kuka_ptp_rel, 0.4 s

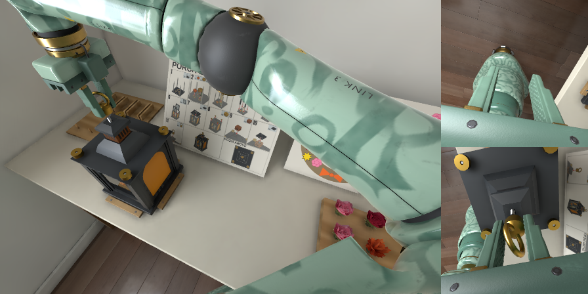R joints 105 -16 -78 39 131 -126 -128, 542 94 316, 0 1 -100, 75 -66 0, 24. L joints 74 94 -73 140 118 -101 -52, 299 370 198, 0 -1 -100, 77 -63 0, 40. Torso joints 312. Base. Head -20 51. Camera 148 -26 582, 59 -22 -78, -35 -94 0

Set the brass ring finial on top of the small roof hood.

R: PTP_REL {A1 -0.02, A2 -1.39, A3 0.38, A4 -2.28, A5 -1.18, A6 0.27, A7 -2.73}
R: GRIP(11.9)
